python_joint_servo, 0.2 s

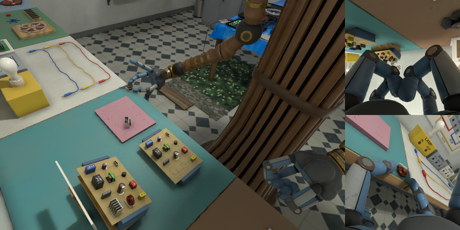R joints 41 -11 17 62 109 -61 -41, 443 -487 12, 99 -3 -10, -3 -100 1, 41, tips 0 -31 179, 146 0 157, 0 30 179, -146 0 158. L joints -32 -48 23 122 29 -28 -60, 397 273 138, 73 -26 -63, -18 82 -54, 2, tips 0 8 97, 5 -5 106, 0 -13 125, -9 4 118. Torso joints 614. Base. Camera 756 315 652, -42 -58 -70, -84 53 6
right.servo_j([0.715, -0.195, 0.302, 1.083, 1.903, -1.073, -0.715])
right.gripper.move(0.041)
right.move_thumb(0.000, -0.031, 0.179)
right.move_index(0.146, 0.000, 0.157)
right.move_middle(0.000, 0.030, 0.179)
right.move_ring(-0.146, 0.000, 0.158)
left.servo_j([-0.562, -0.842, 0.395, 2.126, 0.506, -0.480, -1.053])
left.gripper.move(0.002)
left.move_thumb(0.000, 0.008, 0.097)
left.move_index(0.005, -0.005, 0.106)
left.move_middle(0.000, -0.013, 0.125)
left.move_ring(-0.009, 0.004, 0.118)
torso.move(0.614)
base.move(0.000, 0.000, 0.000)

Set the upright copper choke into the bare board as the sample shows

right.servo_j([0.739, -0.127, 0.295, 0.924, 2.007, -1.161, -0.844])
right.move_thumb(0.000, -0.030, 0.178)
right.move_index(0.145, 0.000, 0.158)
right.move_middle(0.000, 0.031, 0.179)
left.servo_j([-0.562, -0.843, 0.395, 2.126, 0.507, -0.478, -1.054])
left.gripper.move(0.000)
left.move_thumb(0.000, 0.012, 0.165)
left.move_index(0.006, 0.000, 0.028)
left.move_middle(0.001, -0.010, 0.026)
left.move_ring(-0.013, -0.002, 0.024)
